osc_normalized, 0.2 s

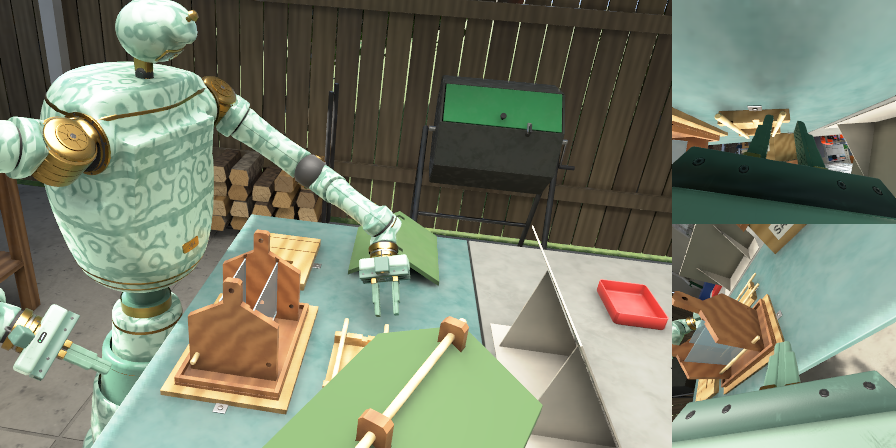R 266 -406 959, 74 40 -54, 7 -84 -54, 0. L 622 69 901, 35 -67 -65, 94 24 26, 30. Base. Camera 883 -955 1608, -33 84 -43, 92 39 6

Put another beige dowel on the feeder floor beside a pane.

[0.000, 0.000, 0.000, 0.000, 0.000, 0.000, 1.00, -0.003, 0.002, 0.001, 0.000, 0.000, 0.000, 0.45, 0.000, 0.000, 0.000]
